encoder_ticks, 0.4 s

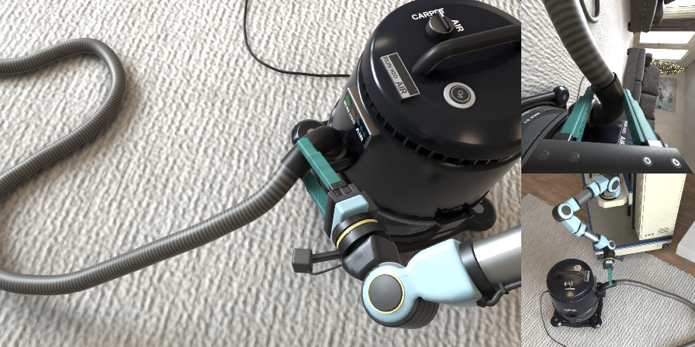R joints 54 81 44 124 -13 -72 43, 748 -229 296, 95 -12 -30, 29 -9 95, 46. Torso joints 158. Camera 527 9 896, 35 -25 -90, -51 -86 4
2661,2972,2550,3460,1896,1224,2542,46,158

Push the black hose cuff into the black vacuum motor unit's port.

2685,2995,2569,3455,1873,1235,2590,32,158
